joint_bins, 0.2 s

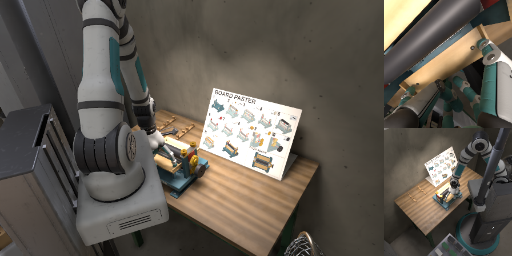R joints -70 30 135 1 15 -146, 180 332 125, 0 0 -100, -82 -57 1, 27, tips 0 28 100, 86 -23 145, 11 15 147, -11 15 146, -89 -23 145. Torso joints 803. Base. Camera 139 -543 841, 19 81 -56, 95 -29 -9

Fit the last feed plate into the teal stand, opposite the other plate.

128 131 127 128 126 128 44 128 128 128 128 128 128 128 128 128 128 128 128 128 128 128 128 128 128 128
